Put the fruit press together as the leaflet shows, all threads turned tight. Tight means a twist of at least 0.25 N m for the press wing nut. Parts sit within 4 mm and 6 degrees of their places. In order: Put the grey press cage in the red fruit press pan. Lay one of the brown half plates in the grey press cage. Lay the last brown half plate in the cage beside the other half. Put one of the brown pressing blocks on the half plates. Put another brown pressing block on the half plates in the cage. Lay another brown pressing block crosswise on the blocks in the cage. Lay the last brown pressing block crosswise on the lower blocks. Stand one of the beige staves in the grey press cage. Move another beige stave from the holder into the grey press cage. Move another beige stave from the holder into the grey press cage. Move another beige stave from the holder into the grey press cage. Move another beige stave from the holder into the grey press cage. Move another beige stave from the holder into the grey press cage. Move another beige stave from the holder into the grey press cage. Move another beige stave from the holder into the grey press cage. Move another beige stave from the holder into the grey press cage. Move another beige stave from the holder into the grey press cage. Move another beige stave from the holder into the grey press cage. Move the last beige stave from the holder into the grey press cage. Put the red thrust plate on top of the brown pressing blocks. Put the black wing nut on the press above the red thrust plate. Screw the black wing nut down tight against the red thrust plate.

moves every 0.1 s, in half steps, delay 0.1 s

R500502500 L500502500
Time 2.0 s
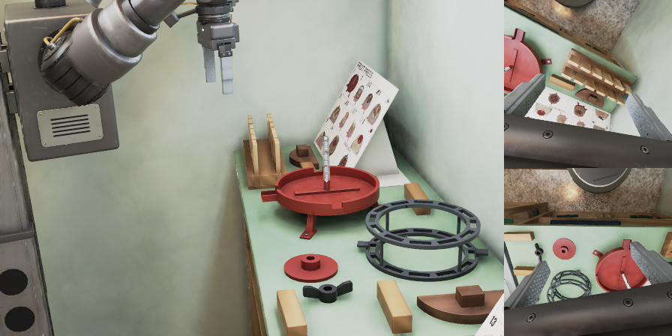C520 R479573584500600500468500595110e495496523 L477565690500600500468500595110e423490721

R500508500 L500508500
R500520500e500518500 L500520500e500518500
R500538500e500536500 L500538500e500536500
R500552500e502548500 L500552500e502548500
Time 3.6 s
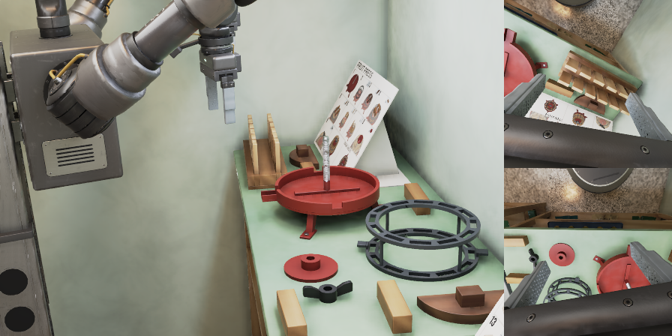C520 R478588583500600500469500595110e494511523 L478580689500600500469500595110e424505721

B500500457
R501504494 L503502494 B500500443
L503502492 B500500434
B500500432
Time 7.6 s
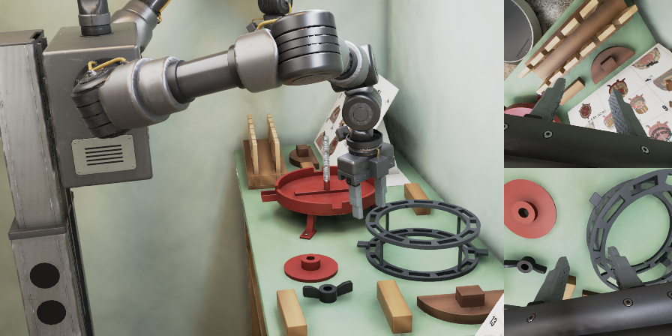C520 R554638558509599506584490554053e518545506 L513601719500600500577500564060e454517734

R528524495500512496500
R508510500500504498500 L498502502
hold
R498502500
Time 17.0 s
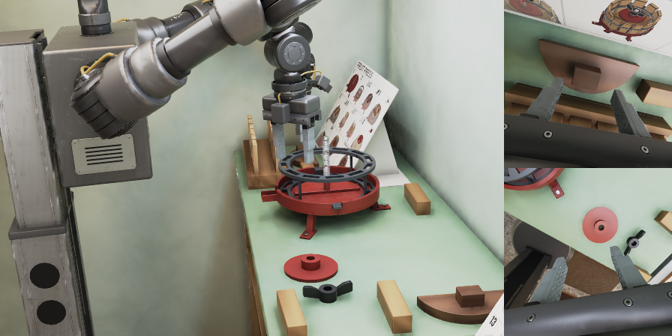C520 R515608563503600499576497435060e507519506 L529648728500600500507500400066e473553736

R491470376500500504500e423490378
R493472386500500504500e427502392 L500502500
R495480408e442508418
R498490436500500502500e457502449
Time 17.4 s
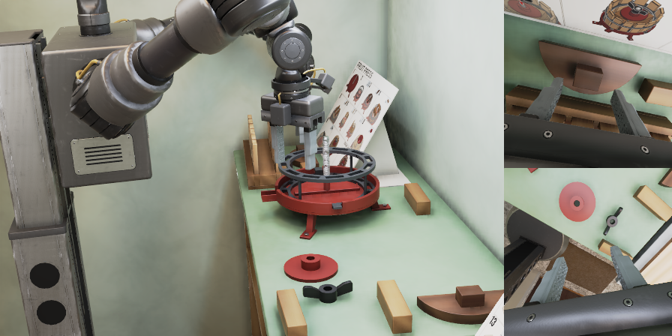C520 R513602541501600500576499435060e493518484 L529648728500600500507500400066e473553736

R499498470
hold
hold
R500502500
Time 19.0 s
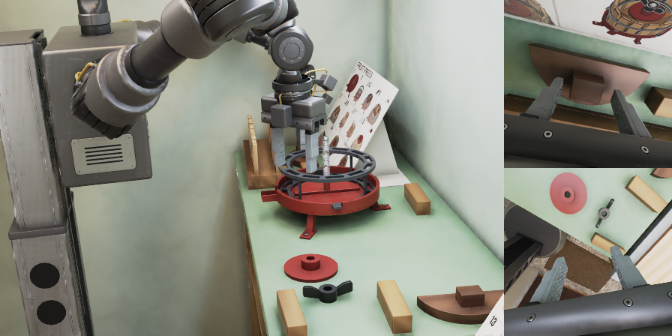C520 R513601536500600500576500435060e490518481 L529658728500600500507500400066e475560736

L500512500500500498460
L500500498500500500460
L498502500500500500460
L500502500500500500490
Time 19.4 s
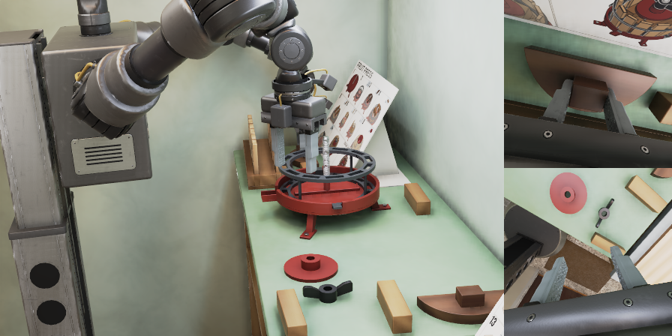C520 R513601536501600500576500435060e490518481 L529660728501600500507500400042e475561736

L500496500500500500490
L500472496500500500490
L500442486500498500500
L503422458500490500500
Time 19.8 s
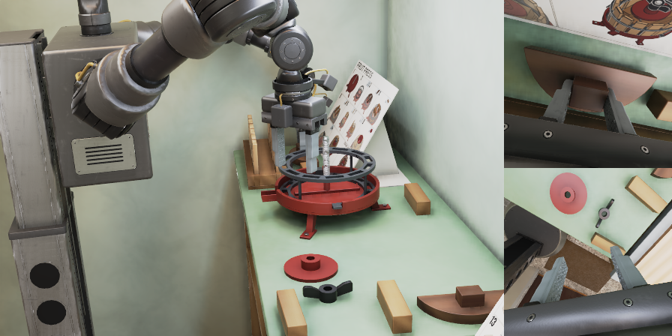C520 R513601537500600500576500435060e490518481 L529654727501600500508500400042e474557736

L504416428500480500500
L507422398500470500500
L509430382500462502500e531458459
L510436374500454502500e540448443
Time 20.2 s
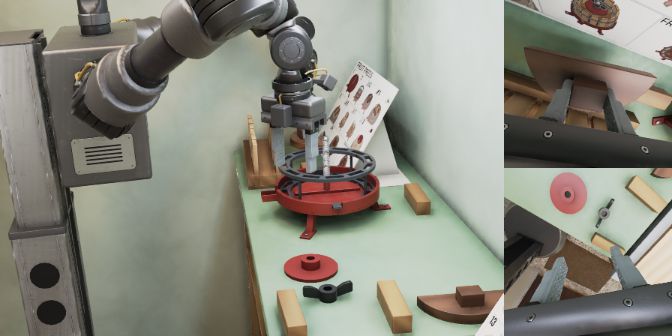C520 R513601536500600500576499435060e490518481 L530638709501600500527500404042e477549732

L510436374500448500500e540442435
L508436374500444500500e536438429
L508438376498442500500e534444425
L508438374498440500500e532442417
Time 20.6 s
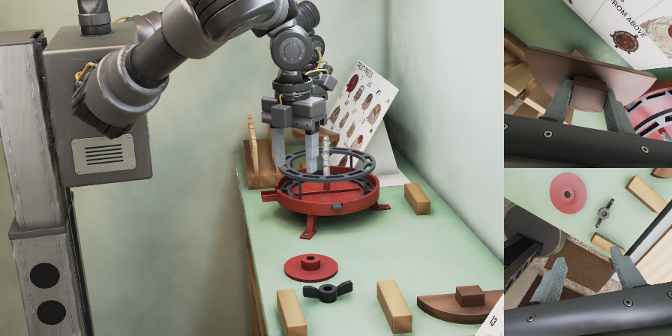C520 R513601536500600500576500435060e490518481 L532625684501600501561500421042e485537718

L508438374498440500500e529440409
L510438376500440500500e525444405
L510438376500438500500e521450401
L510444372500438500500e517458394
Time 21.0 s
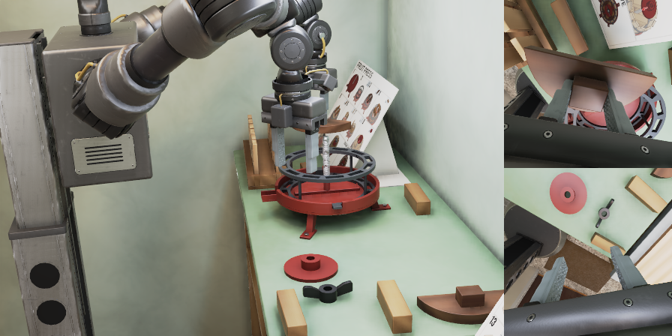C520 R513601536500600500576500435060e490518481 L534612658500600501589500454042e490526698

L508456370498440500500e519474393
L508476364498444500500e517484384
L510492364500448500500e517496380
L510506376500458500500e515510388
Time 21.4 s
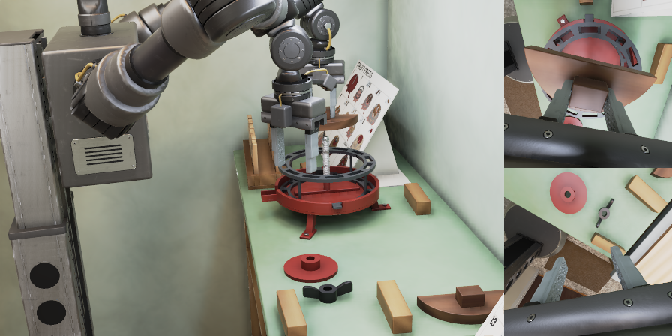C520 R513601536501600500576499435060e490518481 L536606631500600501600500492042e494522674

L509516394498470498500
L506544432498482498500
L503572468
L500582492500498500500
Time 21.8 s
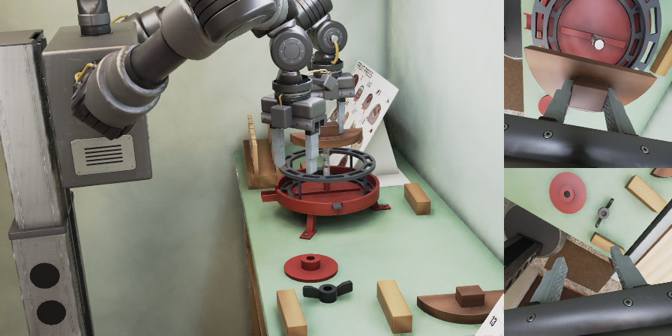C520 R513601536501600500576500435060e490518481 L537614615500600500600500508042e497529661

L500570502
L500540502
L498514500
hold
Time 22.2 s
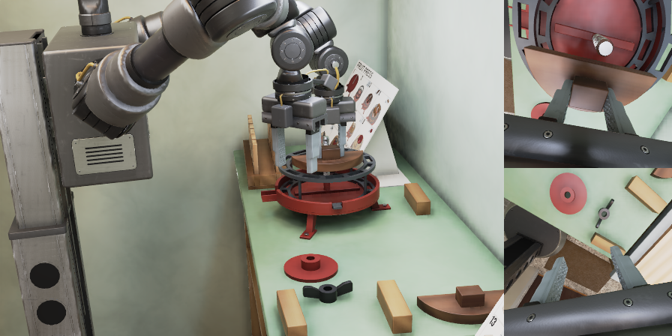C520 R513601536500600500576500435060e490518481 L537624615500600500600500508042e500535661

hold
hold
hold
hold
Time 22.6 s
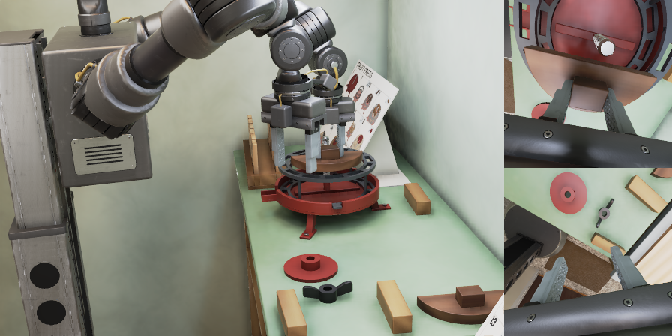C520 R513601536500600500576500435060e490518481 L537624615500600500600500508042e500535661

L500502502
hold
hold
hold
L500506512
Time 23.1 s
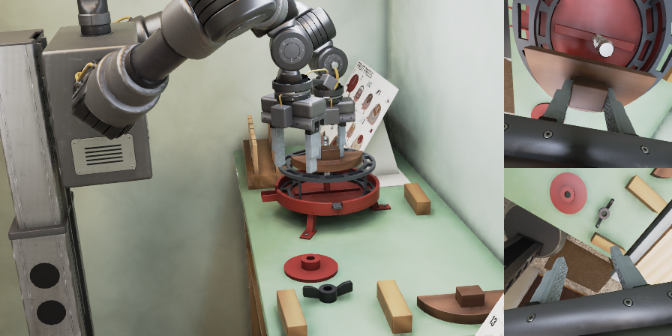C520 R513601536500600500576500435060e490518481 L537624615500600500600500508042e500535661

L501512524
L501518520
R500502502 L500526508
L498542502
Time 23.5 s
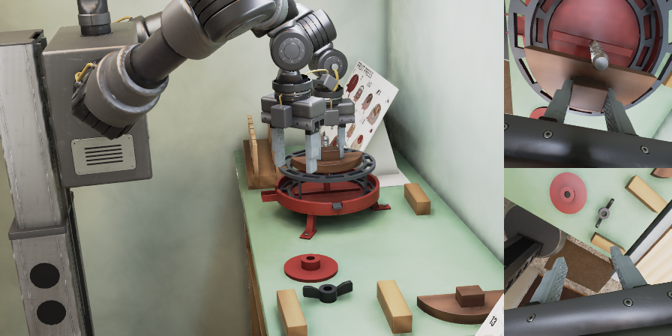C520 R513601536501600500576500435060e490518481 L537626618500600500600500508042e501537664

L498558500e510532494
L500566500
L500568500
L500560500
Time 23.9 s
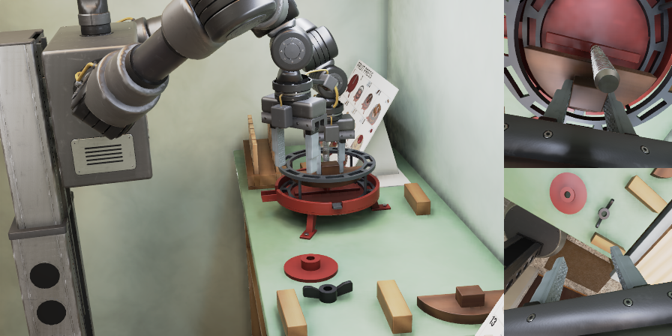C520 R513601536501600500576500435060e490518481 L537638619500600501600500508042e503545664

L500548500
L500526500
L498510500
hold
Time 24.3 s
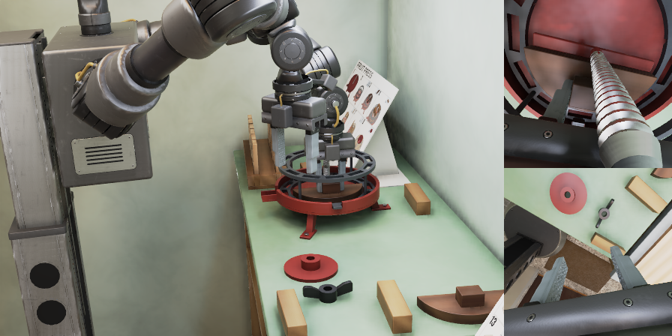C520 R513601536501600500576500435060e490518481 L538646619500600500600500508042e504550663

hold
hold
L500502500
hold
hold
hold
L500500500
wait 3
L500502500500500500510
L500502500500500500508
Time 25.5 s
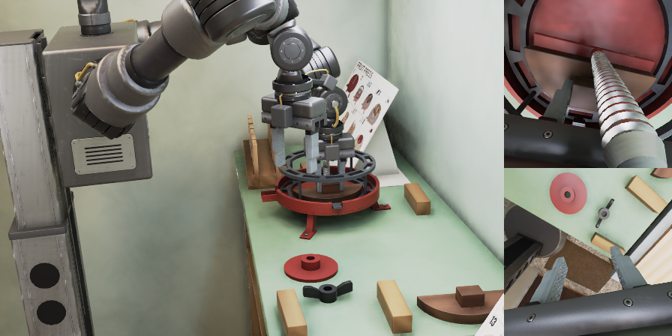C520 R513601536500600500576500435060e490518481 L537646619500600500600500508042e504550663

hold
hold
R504504498500500500506 L498496500
R522516493500496500500 L500472500
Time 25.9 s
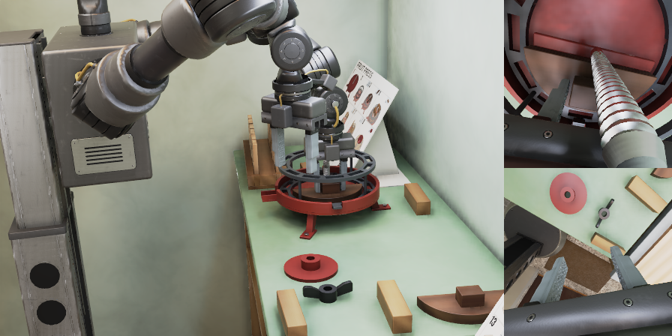C520 R513601536501600500576500435060e490518481 L537646619500600500600500508050e504550663

R546532483500492500500 L500442500
R575550474500484500500 L500408504
R593560469500476500500 L500390512
R603566465500470500500e540538517 L497384528
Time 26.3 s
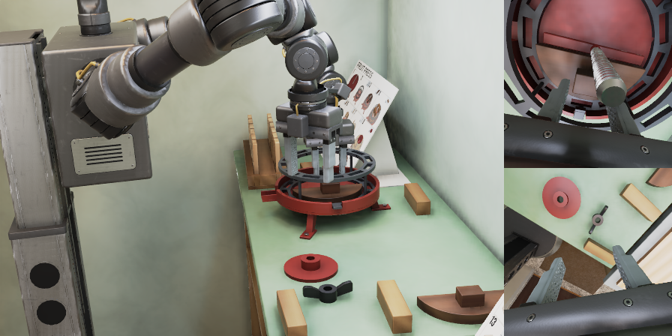C520 R524608533500600500581500442066e496525481 L537632619501600500600499508050e501538666

R605568465500468498500e539536523 L493398548500500502511
R605568465500466498500e541536527 L490428576e472442565
R607568465500462498500e545544531 L487456600e474458585
R607566465498462498500e547554533 L485476618e471472601
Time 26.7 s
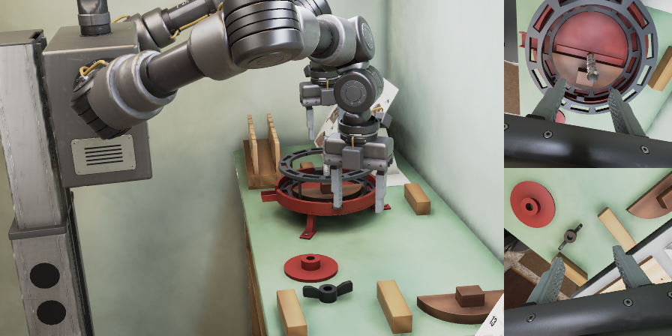C520 R545622525499600500592501462066e505533487 L536613631500600500600500507061e495526678

R607568465498462496500e549566537 L482484628e467482607
R607568465500464496500e551568547 L482486632e461486607
R605568463500466498500e552572560 L482486630e455486599
R601566465500470498500e554572580 L480486627
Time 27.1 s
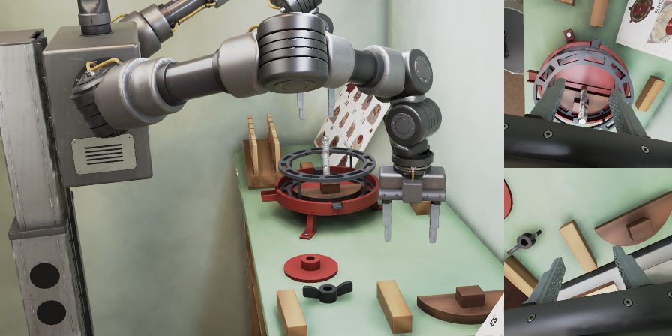C520 R570637517499600500599501490066e515547497 L532609660500600500600500507061e488523700

R595564469500476498500 L480486625
R579550474500482498500 L482486628
R558534484498488498500 L482486630
R532518491498494496500 L480484629
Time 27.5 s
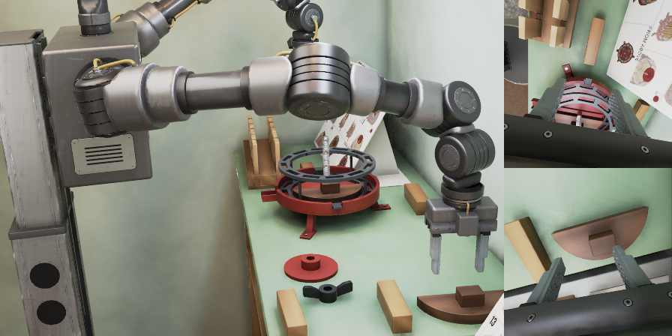C520 R584647512499600501600501502066e524561516 L529606682500600500600500507061e477522717

R514506498 L480482629e444494558
R502500498500500498500 L480484625e449494549
L483484620e453496543
L485490598e465500531
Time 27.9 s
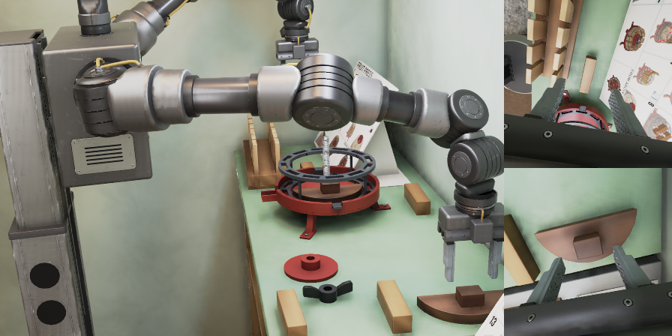C520 R587648511500600500600500504066e524563518 L525602708500600500600500507061e466521729

L492494572
L495498538
hold
hold
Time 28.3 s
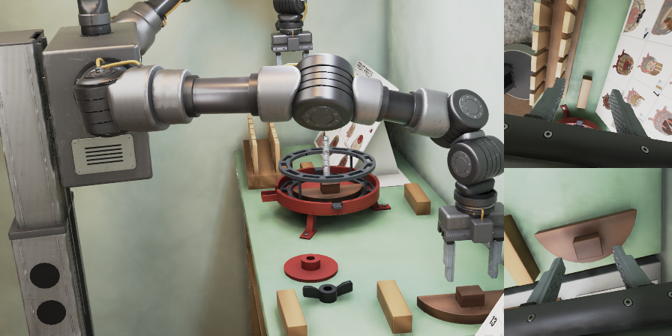C520 R587648511500600500600500504066e524563518 L523601722500600500600500508061e463521731

hold
hold
hold
hold
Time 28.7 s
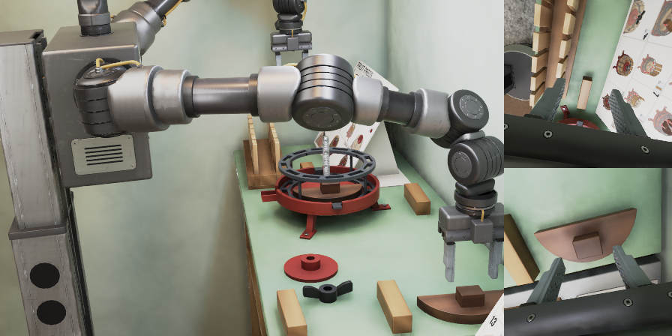C520 R587648511500600500600500504066e524563518 L523601721500600500600500508061e463521731

R498502502
hold
hold
hold
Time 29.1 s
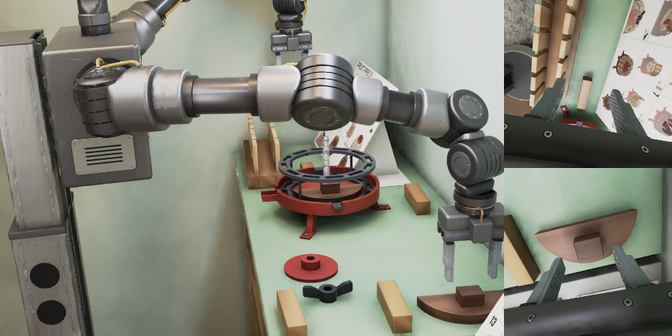C520 R587648512500600500600500504066e524563518 L523601721500600500600500508061e463521731

R502528500
R502554500
R500566502
R500554500500498500460
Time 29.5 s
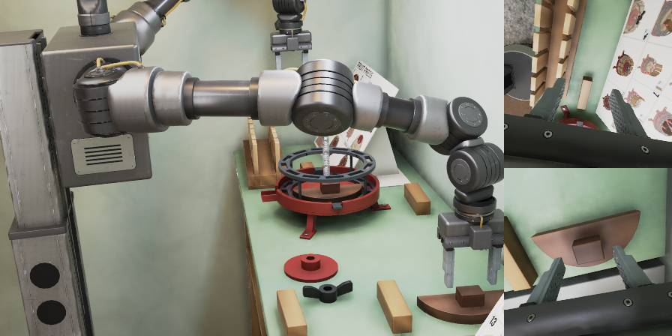C520 R587654512500600500600500504066e525569520 L523601721500600500600500508061e463521731

R500532500500498500460
R500512500500500500460
R500502500500500498460
R498502500500500500460
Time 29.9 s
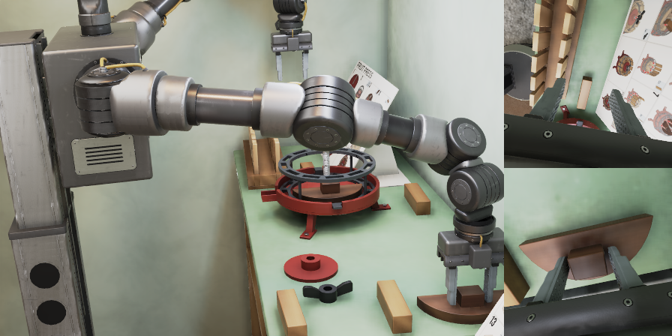C520 R587660512500600500600500505042e525572521 L523601721500600500600500508061e463521731

R500502500500500500490
R500498502500502500490
R496478512500504500490
R489456528500510500500
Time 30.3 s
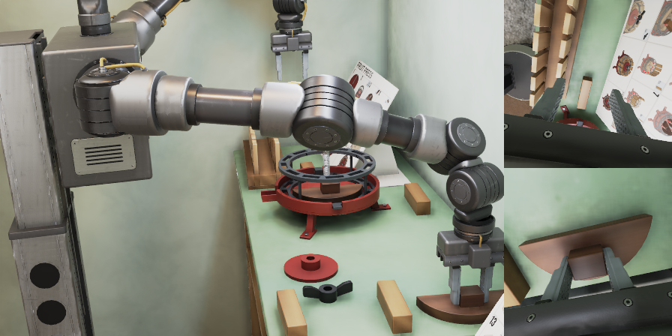C520 R587660512500600500600500504041e525570520 L523601721500600500600500508061e463521731

R476442559500526500500
R461442591502542500500
R455444611502556500500
R455444615500564500500
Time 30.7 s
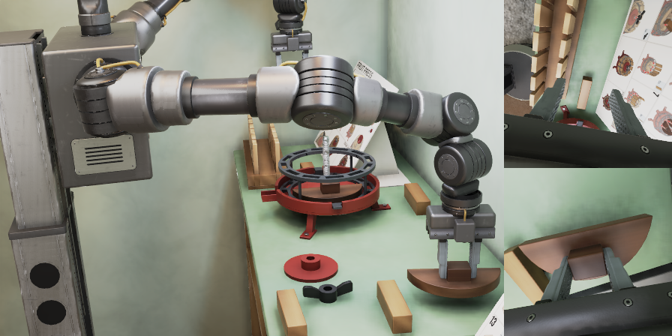C520 R582648526501600500598499482041e523558514 L523601721500600500600500508061e463521731

R455446615500572502500e498458512
R455446617502580502500e501452530
R453448617502586502500e501446542
R453446619500590500500e500446554
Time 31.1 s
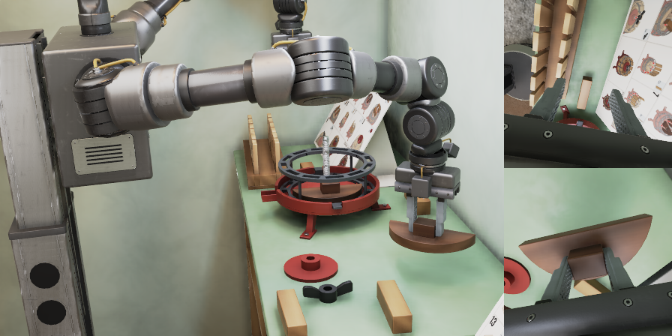C520 R573637549500600500576500435041e523549518 L523601721500600500600500508061e463521731

R453446617500594500500e498444562
R453448615502594502500e496448566
R453448615502596502500e492448572
R455446615500598500500e490452582
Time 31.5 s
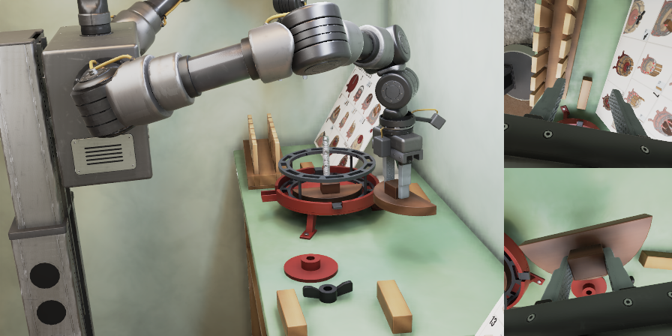C520 R563626573500600500521500402041e522538532 L523601721500600500600500508061e463521731

R455446615500598500500e486454584
R455446615500596500500e482460586
R453448617502594500500e475460591
R453450615502590500500e469460595
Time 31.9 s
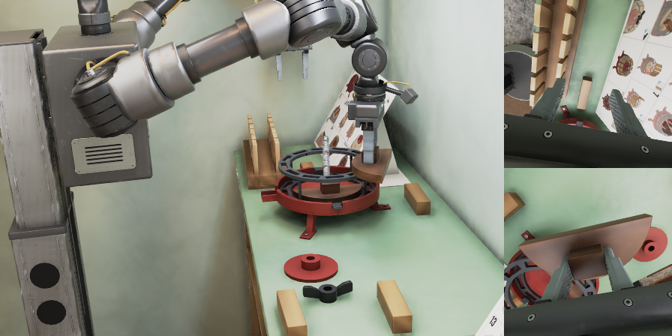C520 R554615597500600500454500411041e518530550 L523601721500600500600500508061e463521731

R453456617500586500500e465470599 L500500500
R453466619500584500500e463484605
R450482623500580500500e459496609
R453496621502572500500e455504609
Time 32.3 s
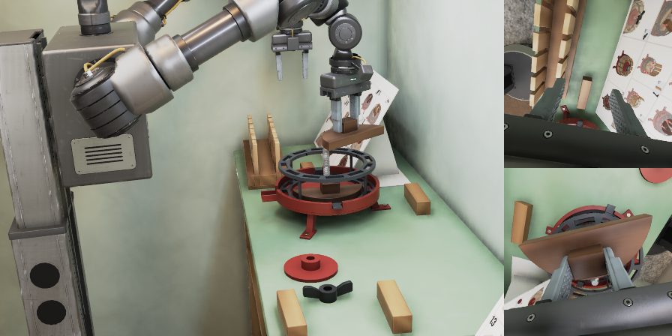C520 R543606624500600500409500459041e511526571 L523601721500600500600500508061e463521731

R457506611502558500500
R463516591502544500500
R476546555500524500500
R489574526500512500500
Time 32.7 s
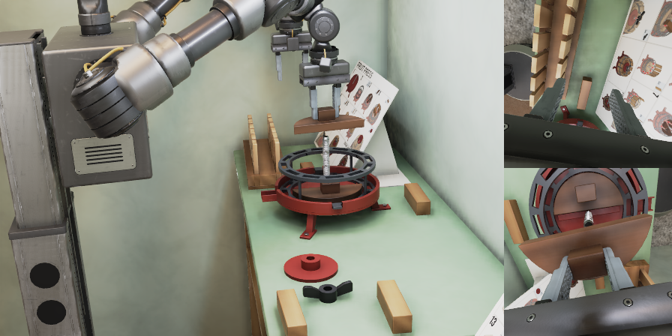C520 R536608642500600500401500489041e504531589 L523601722500600500600500508061e463521731

R498582506
R500568500
R500538498
hold
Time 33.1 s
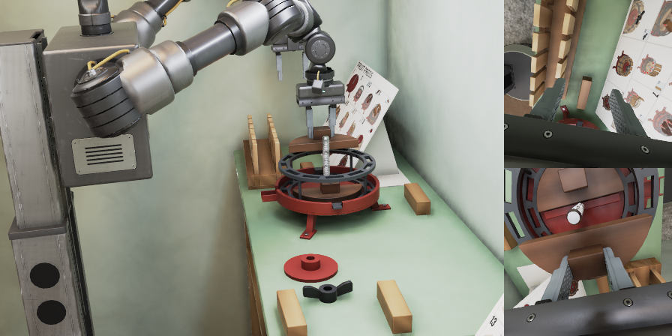C520 R535623644500600500400500492041e507540590 L524601721500600500600500508061e463521731

hold
hold
hold
hold
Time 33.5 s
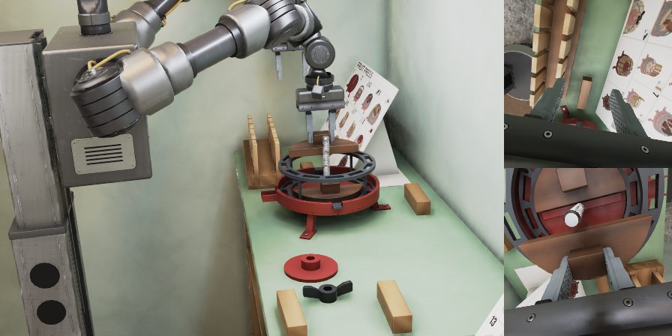C520 R535624644500600500400500492041e507540590 L523601721500600500600500508061e463521731

R500506490
R503512482
R502520484
R502526492
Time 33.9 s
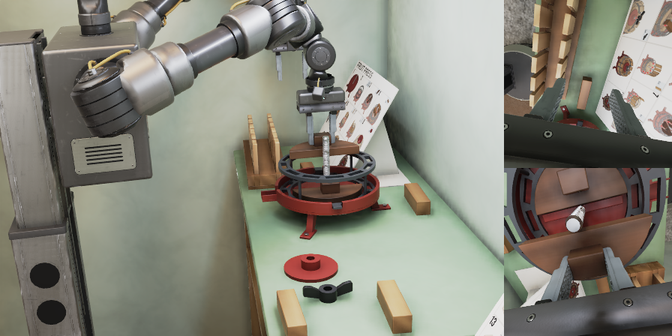C520 R536625642500600500400500492041e509541587 L523601721500600500600500508061e463521731

R498540498
R498556500
R498568500
R500568500e506538504
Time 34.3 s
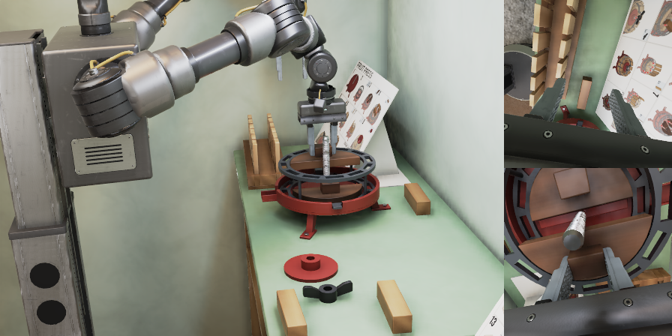C520 R536634642500600500400500492041e511548588 L523601721500600500600500508061e463521731

R500560498
R500548498
R500526500
R500508500
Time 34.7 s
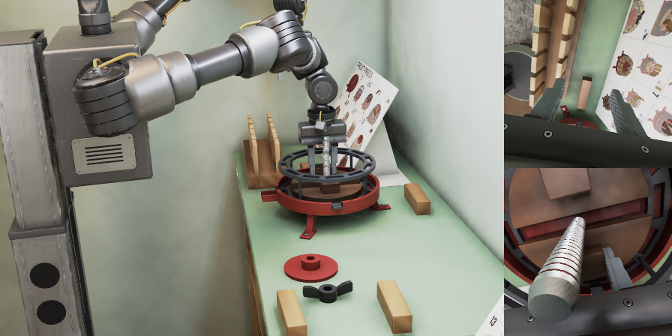C520 R536646642500600500400500492041e511554589 L523601721500600500600500508061e463521731

hold
hold
R500502498
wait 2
R500502496
hold
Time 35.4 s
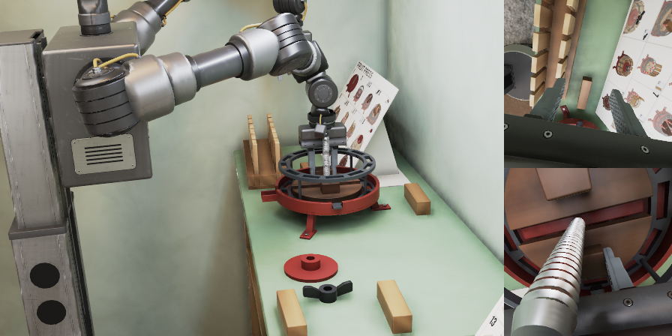C520 R536646642500600500400500492041e511554588 L523601721500600500600500508061e463521731

hold
hold
R500504500500500500510
R500504500500500500508
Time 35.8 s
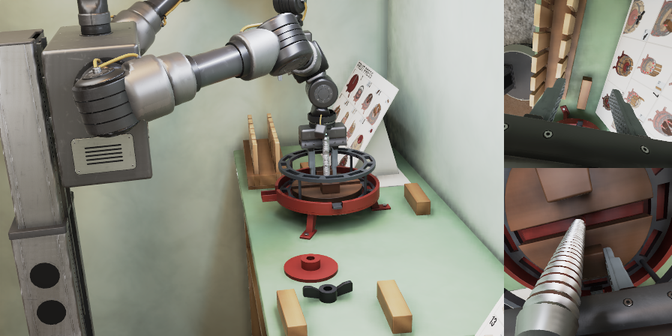C520 R536646641500600500400500492041e511554588 L523601721500600500600500508061e463521731

hold
hold
R500496498 L500506496498500500497
R500474498 L503526482496500500500
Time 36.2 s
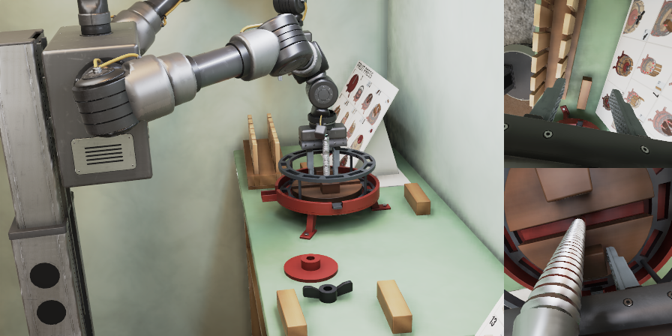C520 R536646641500600500400500492049e511554588 L523601721500600500600500508061e463522731

R500444498 L507554464492500500500
R498410496 L514586442486498498500
R498386490 L516608428478498497500
R497380476 L516618420472498497500
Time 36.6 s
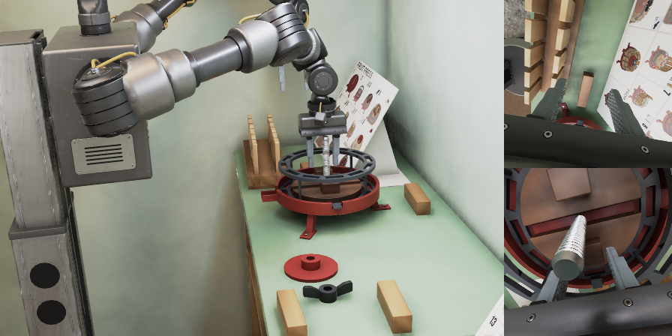C520 R536633641500600500400500492049e511543586 L525614713501600493600500508058e467532734

R493390456500500500511e497414450 L516620418470498497500
R492420430e508424424 L516618418470498497500
R489450406e515434402 L516612420474500495500
R487476386e519450385 L514590434480500495500e520580501
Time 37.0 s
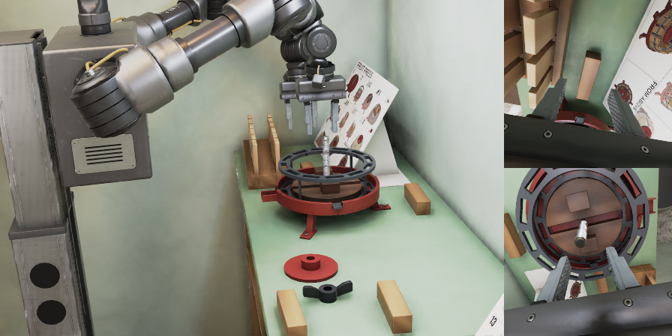C520 R535613630501600500400501492060e512527571 L529638697502596473600501509058e473550735

R484484371e520462371 L509568452488500498500
R482486365e516474364 L505538476494498498500
R482486363e508480366
R482488363e498482368
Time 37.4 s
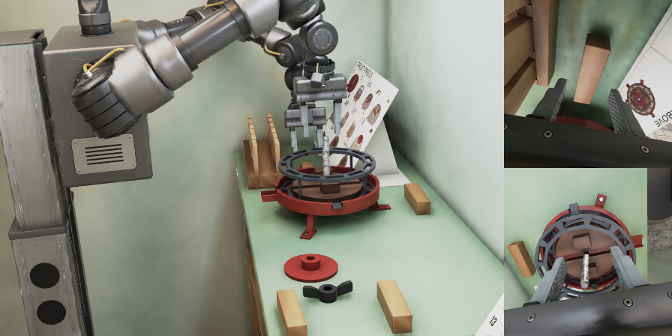C520 R532609605501600501400501492060e515521544 L530649689503594466600500510058e475558735

R482488365e488486372
R484488363e478488371 L500502500
R484488365
R484488365
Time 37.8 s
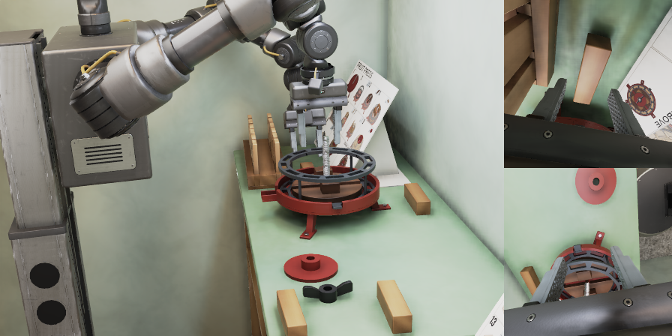C520 R528606578501600501400501492060e511518517 L530649689504594466600500510058e475558735

R482488363e451496379
R482488367e437484390
R484488373e433488398
R487492400
